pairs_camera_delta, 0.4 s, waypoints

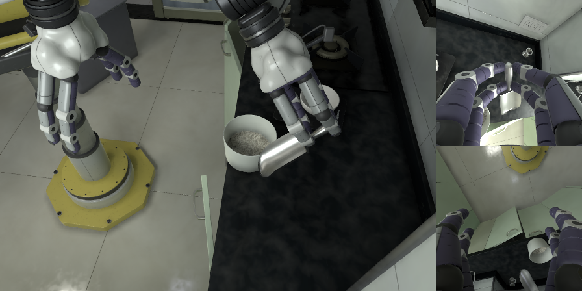R -293 -95 803, 2 60 80, 45 -72 53, 202, tips 29 -117 235, 29 116 235, -29 116 235, -29 -116 235. L 226 -37 747, 55 75 37, -14 52 -84, 14, tips 30 19 233, 29 -21 234, -29 -17 234, -29 16 233. Camera 833, -1 -60 -80

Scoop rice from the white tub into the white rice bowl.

R: position x=+0 y=+0 z=+0 rotation rx=-0.1 ry=-0.2 rz=+0.1 | L: position x=-30 y=-74 z=+31 rotation rx=-0.6 ry=+16.2 rz=+2.7 grip=-14 thumb thumb_x=+0 thumb_y=-23 thumb_z=-11 index index_x=+0 index_y=+35 index_z=-17 middle middle_x=+0 middle_y=+35 middle_z=-18 ring ring_x=+0 ring_y=-33 ring_z=-16
